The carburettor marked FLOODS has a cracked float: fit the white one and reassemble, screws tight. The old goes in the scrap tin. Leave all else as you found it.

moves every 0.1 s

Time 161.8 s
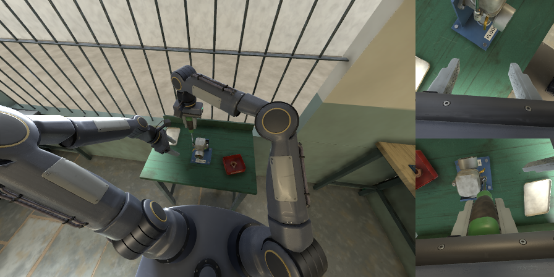C552 R481619360500600500404500528029e544564313 L462646348547587518535500406070e415543282 E509552

R501502499500563500500
R501502499500563499500e494496495
R501502499500563499500
R501502500500562500500
R501502499500563500500
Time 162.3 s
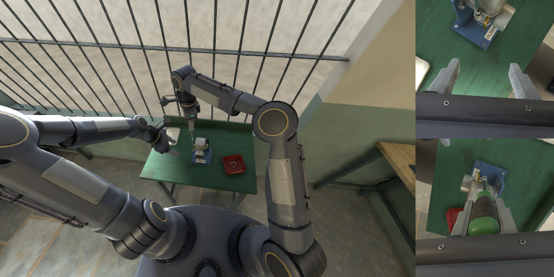C552 R481619361500600500481500598029e542560310 L462646348547587518535500406070e416543282 E509552

R501502499500563500500
R501502499500563500500
R502502499499562500500
R501502499499562500500
R501502498500562500500e493497495
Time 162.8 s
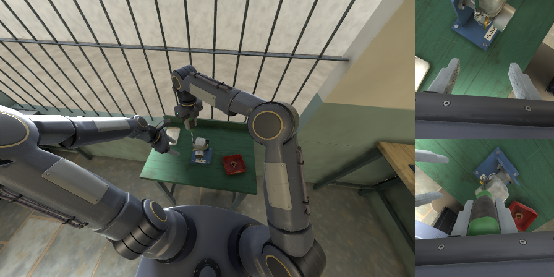C552 R482619361499600500579500561029e538557306 L462646348547587518535500406070e416543282 E509552

R501502498500563499500
R501502498500563500500
R501502498499563500500
R501502498500563500500
R501502498500562500500
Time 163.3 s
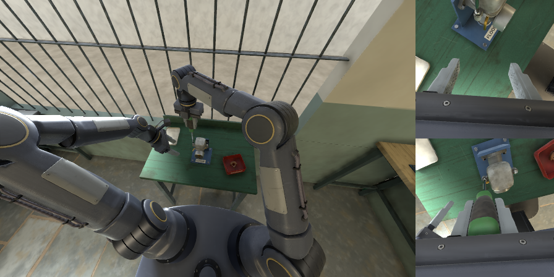C552 R482619361500600500591500458029e534555302 L462645348547587518535500406070e416543282 E509552

R501502498500563500500
R501501498500559500500
R500497498500540500500
R500493498500512500500
R501492499500479500500
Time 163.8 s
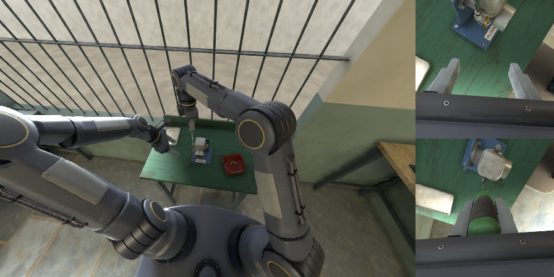C552 R482619361500600500535500406029e531553299 L462645348547587518535500406070e416543282 E509552

R501495499500453500500
R501499499500441500500
R501500499500439500500
R501499499500438500500e511505510
R501499499500437500500
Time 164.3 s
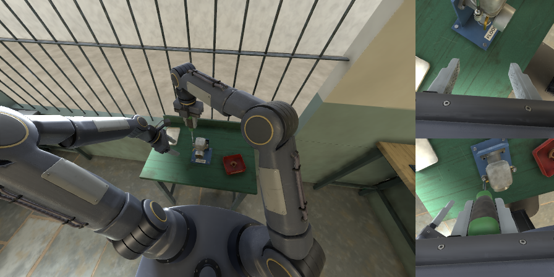C552 R482617361500600500597500476029e535555302 L462645348547587518535500406070e416543282 E509552

R500499499500438501500
R500499499500438500500
R501499499500438500500
R500499499500438500500
R500499499500438501500
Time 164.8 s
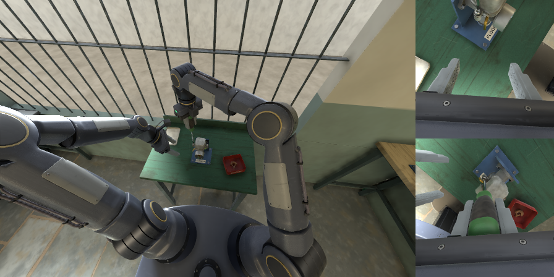C552 R482618361500600500565500576029e538558306 L462646348547587518535500406070e416543282 E509552

R500499498500439500500
R501499498501439500500
R500499498501438500500
R501499498500438500500
R501499498500438500500e506510509
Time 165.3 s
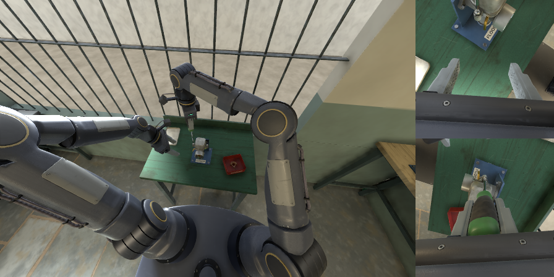C552 R481618360500600500462500592029e541560309 L462646348547587518535500406070e416543282 E509552

R501499499500439500500
R501499499500439500500
R501499498500439500500
R501499498500438500500
R501499498500438501500
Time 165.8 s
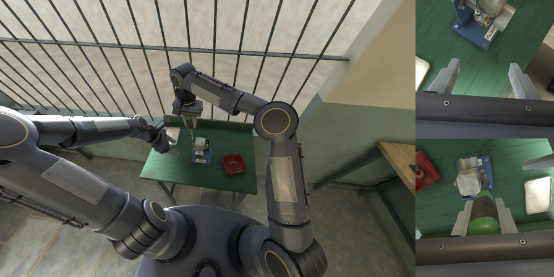C552 R481617360501600500400501509029e544564313 L462645348547587518535500406070e416543282 E509552

R501499498500441501500
R502499499500463500500
hold
hold
hold
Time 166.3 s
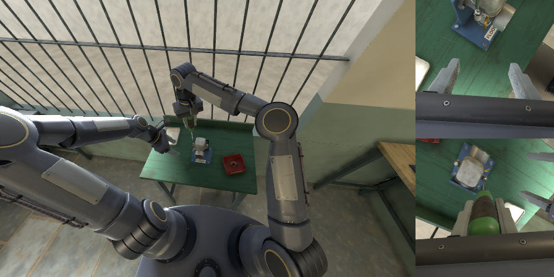C552 R482617360500600500411500455029e545565314 L462645348547587518535500406070e416543282 E509552

R501504498
R501508498501503500500
R501507498500524500500e502501502
R501502499500547501500e499497499
R501502499500560500500
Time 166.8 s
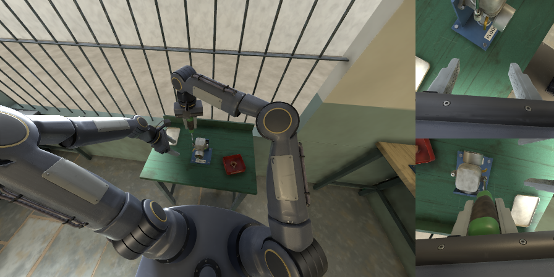C552 R482619360500600500400500496029e545565314 L462646348547587518535500406070e415543282 E509552

R500502499500562500500
R500502499500563500500
R501502500500563500500
R501502500500563500500
R501502500500564500500e494496496
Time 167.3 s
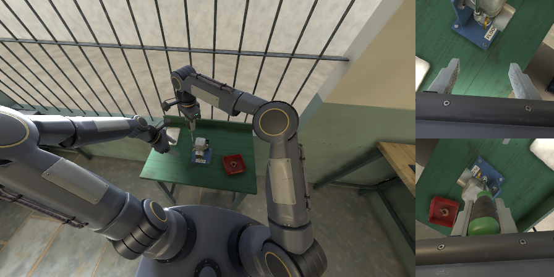C552 R481619361500600500450500587029e542561311 L462646348547587518535500406070e416543282 E509552

R501502499500563500500
R501502499500563500500
R501502499500563500500
R501502499499562500500
R502502499499562500500
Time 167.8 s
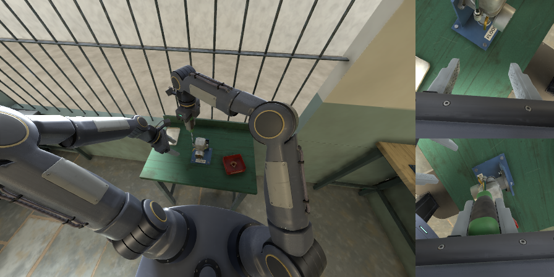C552 R481619361500600500555500584029e539558307 L462646348547587518535500406070e416543282 E509552

R502502499500563500500
R501502498500563500500
R501502499500564500500e493497495
R501502499499563500500
R502502499499562500500
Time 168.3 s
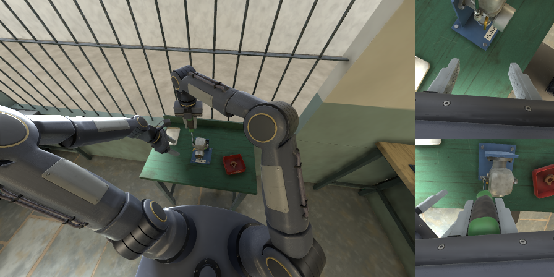C552 R482619361500600500599500489029e536556304 L462646348547587518535500406070e416543282 E509552

R501502498500563500500
R501502497500563500500
R501502497500562500500
R501501498500558500500
R501497498500538500500
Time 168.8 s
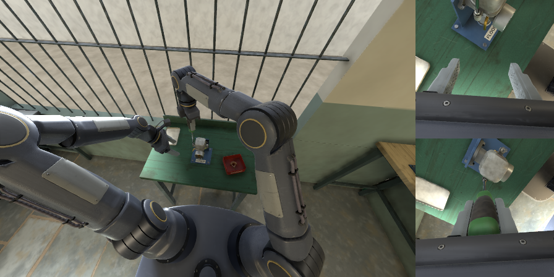C552 R482619361500600500541500409029e531553299 L462646348547587518535500406070e416543282 E509552

R501492498500513500500
R501492499500479500500
R501495499500454500500
R501499499500440500500
R501499500500438500500
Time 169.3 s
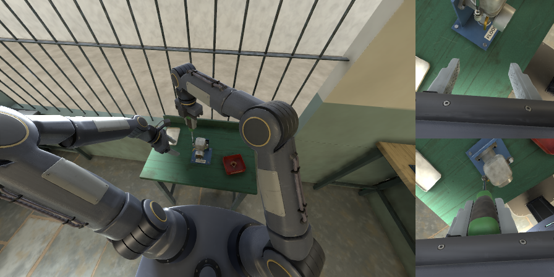C552 R482617360500600500584500446029e533554300 L462646348547587518535500406070e416543282 E509552

R500499499500439500500
R500499499500438500500
R500499499500437500500
R501499499500438500500e510507511
R501499499500438500500
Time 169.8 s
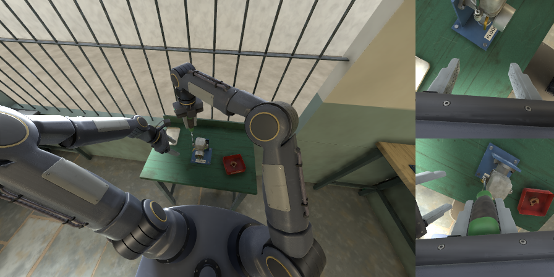C552 R482618361500600500586500551029e537556305 L462646348547587518535500406070e416543282 E509552

R501499499500438500500
R500499499500439500500
R500499498500438500500
R501499498500437500500
R501500498500437501500
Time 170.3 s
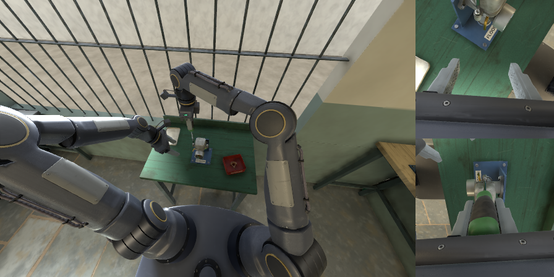C552 R481618361500600500495500600029e540559308 L462646348547587518535500406070e416543282 E509552

R500499498500437501500
R501499498501438500500
R501499498501439500500
R501499498500438500500
R501499498500438500500e505510509
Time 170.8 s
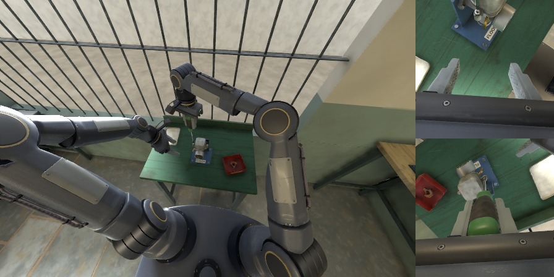C552 R481618360500600500408500540029e543562311 L462646348547587518535500406070e416543282 E509552

R501499498500438500500
R502499498500439500500
R501499499500442500500
R501499499500462500500
R501499499500484500500
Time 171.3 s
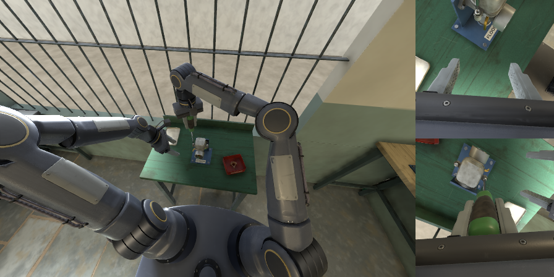C552 R482618360500600500410500456029e545566314 L462646348547587518535500406070e416543282 E509552

R501499498
hold
hold
R501504499
R501508499500504501500
R501507499500524500500
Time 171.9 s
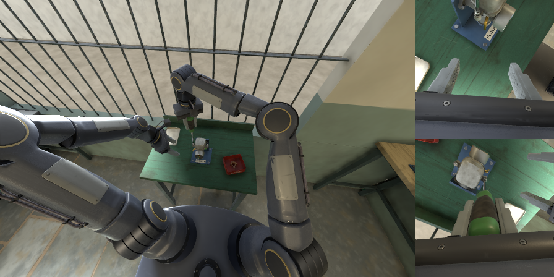C552 R482620360500600500410500456029e546566315 L462646348547587518535500406070e416543282 E509552

R501502499500546500500
R500502499500560500500
R500502499500563500500e496495495
R500502499500562500500
R500502499500563500500
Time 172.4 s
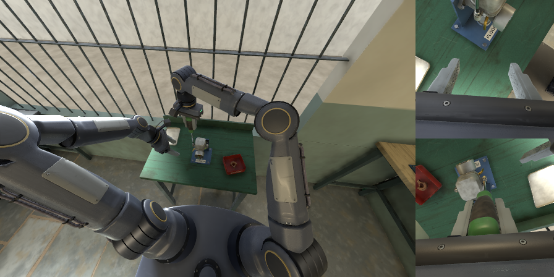C552 R481620360500600500412500547029e544563312 L462646348547587518535500406070e416543282 E509552

R501502499500564500500
R501502499500562500500
R501502500499563500500
R501502500499563500500e493497496
R501502499499562499500
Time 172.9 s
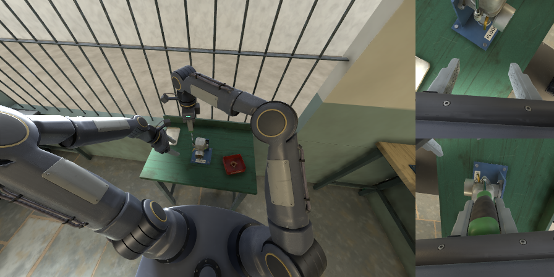C552 R481620361499600500503500600029e541559309 L462646348547587518535500406070e416543282 E509552

R501502498500563499500
R501502498500564500500
R502502499500562500500
R502502499499563500500
R501502499499562500500
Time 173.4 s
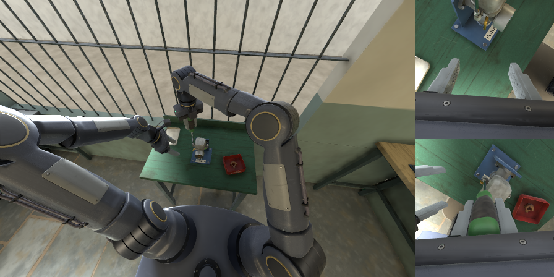C552 R482620361500600500591500542029e537556305 L462646348547587518535500406070e416543282 E509552

R501502498500562500500
R501502498500562500500
R501502498500563500500e493497495
R501502498499562500500
R501502498500562500500
